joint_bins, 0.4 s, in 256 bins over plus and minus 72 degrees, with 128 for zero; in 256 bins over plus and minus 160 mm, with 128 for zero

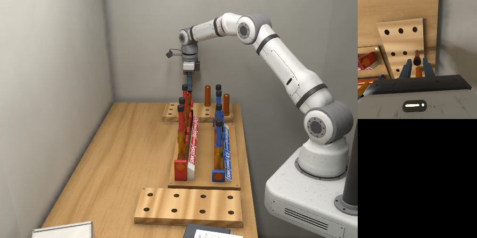R joints 16 49 61 0 69 -48, 722 -192 116, 0 0 -100, 54 -84 0, 30. Torso joints 473. Base. Camera -246 1136 749, 55 -71 -43, -80 -61 -2

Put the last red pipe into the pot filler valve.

128 129 129 128 126 128 0 128 128 128 128
